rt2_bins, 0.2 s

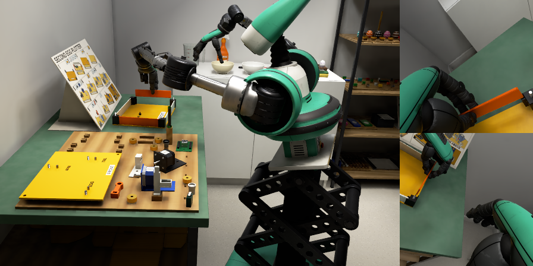R 462 -258 1051, 0 0 -100, 99 10 0, 96, tips 15 -12 123, 21 106 124, 4 106 125, -13 107 122, -28 104 102. L 653 -109 921, -3 -6 -100, -36 93 -4, 0, tips 15 -39 124, 24 -52 125, 6 -54 125, -10 -43 56, -22 -41 51. Base. Camera -142 1264 1378, 35 -85 -38, -92 -40 3

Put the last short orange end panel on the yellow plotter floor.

0 128 128 128 128 128 128 0 128 128 128 128 128 128 128 128 128 128 128 128 128 128 128 128 129 126 130 126 133 255 128 128 128 128 128 128 128 128 128 128 128 128 128 128 128 128 128 128
